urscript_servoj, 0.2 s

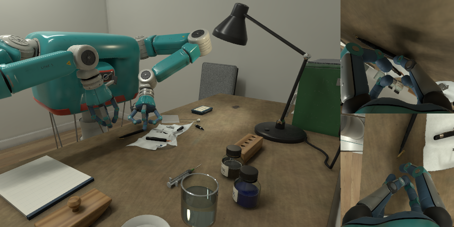R joints 65 54 -52 134 84 -85 121, 336 -127 75, 2 29 -96, 85 -51 -14, 0, tips 0 16 116, 14 0 125, 0 20 127, -13 0 125. L joints 97 38 -108 135 -159 56 -82, 355 10 13, 42 -52 -74, -50 55 -67, 6, tips 0 0 123, 20 0 91, 0 -19 91, -19 0 91. Torso joints 310. Camera 930 -500 315, -63 72 -31, 75 66 -1
servoj([1.1308, 0.9495, -0.9089, 2.3425, 1.4629, -1.4907, 2.1135]) # right
rq_move(255) # right
set_thumb([0.000, 0.016, 0.116]) # right
set_index([0.014, 0.000, 0.125]) # right
set_middle([0.000, 0.020, 0.127]) # right
set_ring([-0.013, 0.000, 0.125]) # right
servoj([1.6853, 0.6630, -1.8839, 2.3588, -2.7808, 0.9783, -1.4313]) # left
rq_move(244) # left
set_thumb([0.000, 0.000, 0.123]) # left
set_index([0.020, 0.000, 0.091]) # left
set_middle([0.000, -0.019, 0.091]) # left
set_ring([-0.019, 0.000, 0.091]) # left
set_torso([0.310])

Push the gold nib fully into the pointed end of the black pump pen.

rq_move(254) # right
set_thumb([0.000, 0.001, 0.123]) # right
set_index([0.019, 0.000, 0.092]) # right
set_middle([0.000, 0.018, 0.092]) # right
set_ring([-0.019, 0.000, 0.092]) # right
set_middle([0.000, -0.020, 0.091]) # left
set_ring([-0.020, 0.000, 0.091]) # left
